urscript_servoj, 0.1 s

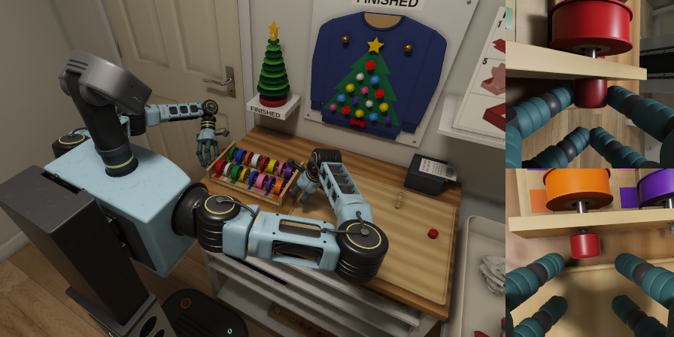R joints 79 79 -87 115 -85 62 -145, 462 -265 65, 22 36 -91, 97 -7 21, 36, tips 19 -26 132, 19 26 131, -19 25 131, -19 -26 131. L joints 78 24 -94 51 -50 105 -141, 452 124 39, -68 -40 -62, -67 -2 74, 19, tips 18 18 131, 19 -17 131, -19 -6 130, -19 6 130. Torso joints 642. Base. Camera -219 -510 802, 63 40 -66, 51 -86 -4
servoj([1.3864, 1.3790, -1.5106, 2.0093, -1.4761, 1.0739, -2.5363]) # right
rq_move(174) # right
set_thumb([0.019, -0.026, 0.132]) # right
set_index([0.019, 0.026, 0.131]) # right
set_middle([-0.019, 0.025, 0.131]) # right
set_ring([-0.019, -0.026, 0.131]) # right
servoj([1.3547, 0.4273, -1.6373, 0.8964, -0.8708, 1.8245, -2.4524]) # left
rq_move(211) # left
set_thumb([0.018, 0.018, 0.131]) # left
set_index([0.019, -0.017, 0.131]) # left
set_middle([-0.019, -0.006, 0.130]) # left
set_ring([-0.019, 0.006, 0.130]) # left
set_torso([0.642])
set_base([0.000, 0.000, 0.0000])

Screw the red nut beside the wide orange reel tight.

servoj([1.3484, 1.3634, -1.5243, 1.9901, -1.4798, 1.0149, -2.6632]) # right
rq_move(173) # right
set_middle([-0.019, 0.026, 0.131]) # right
servoj([1.3546, 0.4248, -1.6382, 0.8914, -0.8723, 1.8261, -2.4537]) # left
rq_move(245) # left
set_thumb([0.018, 0.012, 0.129]) # left
set_index([0.019, -0.008, 0.128]) # left
set_middle([-0.019, 0.001, 0.127]) # left
set_ring([-0.019, -0.001, 0.127]) # left
set_base([0.000, 0.000, -0.0002])
